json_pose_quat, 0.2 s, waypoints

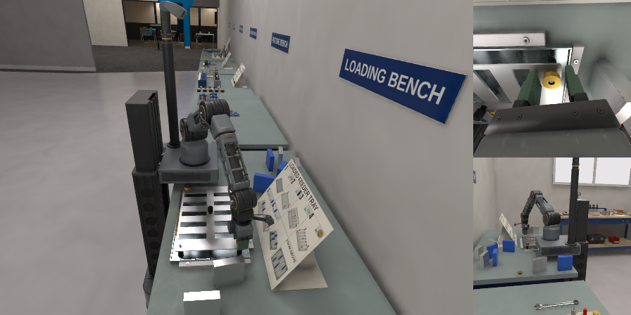R 251 -494 68, 0 0 -100, 18 -98 0, 43. Base. Camera 147 -1170 779, 10 88 -47, 100 -8 4
{"arm": {"position": [0.251, -0.494, 0.068], "rotation": [0.000, -0.996, -0.089, -0.001], "gripper": 0.043}, "base": [0.000, 0.000, 0.000]}

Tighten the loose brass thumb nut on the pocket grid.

{"arm": {"rotation": [0.001, -0.943, -0.333, -0.001]}}
